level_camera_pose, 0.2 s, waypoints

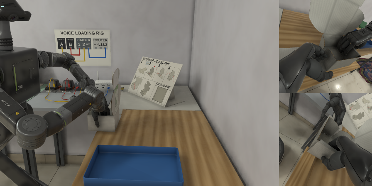R -207 520 1086, 0 100 0, 9 0 100, 3, tips 16 42 121, 21 60 124, 4 61 124, -12 62 120, -27 62 109. L -243 499 1238, -11 58 -81, -99 -1 13, 46, tips 15 -16 125, 21 -77 125, 4 -77 126, -12 -78 122, -27 -80 109. Base. Camera 555, 0 31 95, 100 0 0
R448630522500600500509500600003t500500500i500500500m500500500r500500500l500500500 L439625559489558419401499513046t500500500i500500500m500500500r500500500l500500500 B500500500

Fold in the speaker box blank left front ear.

R448633521499600500509500600000t502517492i500487495m500496499l500498499 L440625553489558419401499512042t500495499i501501500m500501500r500502500 B500500499
